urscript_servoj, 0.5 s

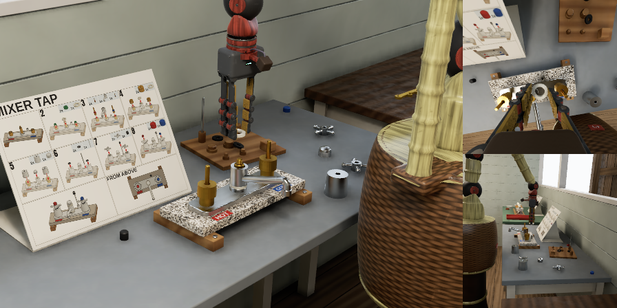R joints -33 5 37 105 -1 34 32, 424 253 188, 0 -1 -100, 3 -100 1, 35. Torso joints 294. Base. Camera -808 1242 810, 72 -57 -40, -60 -80 4
servoj([-0.5762, 0.0844, 0.6409, 1.8251, -0.0162, 0.5881, 0.5552])
rq_move(186)
set_torso([0.294])
set_base([0.000, 0.000, 0.0000])

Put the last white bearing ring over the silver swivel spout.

servoj([-0.6662, 0.0808, 0.6752, 1.8589, 0.0068, 0.5294, 0.4842])
rq_move(255)
set_base([0.000, 0.000, 0.0002])
